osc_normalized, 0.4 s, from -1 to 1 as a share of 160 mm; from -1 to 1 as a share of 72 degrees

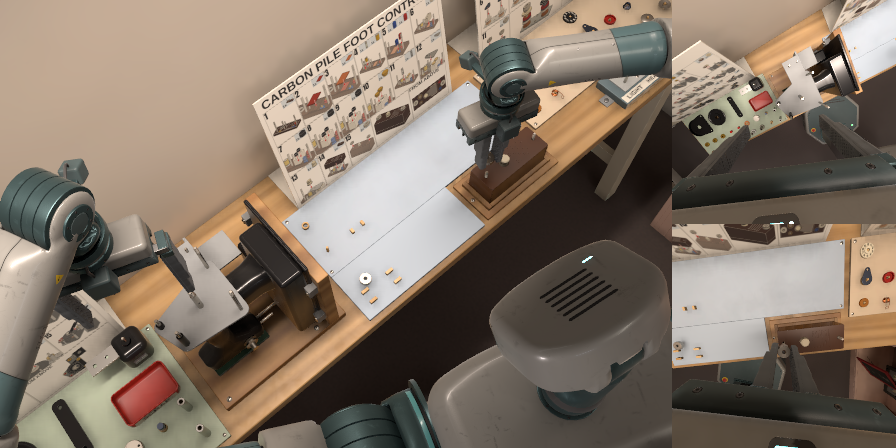R 526 -158 126, 0 0 -100, 9 -100 0, 22. L 361 451 400, 0 0 -100, 0 -100 0, 128. Base. Camera -54 238 1260, 44 -7 -90, -33 -94 -9

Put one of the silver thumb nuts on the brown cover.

[-0.021, -0.003, -0.119, 0.000, 0.000, 0.000, 1.00, 0.000, 0.000, 0.000, 0.000, 0.000, 0.000, -1.00, 0.000, 0.000, 0.000]
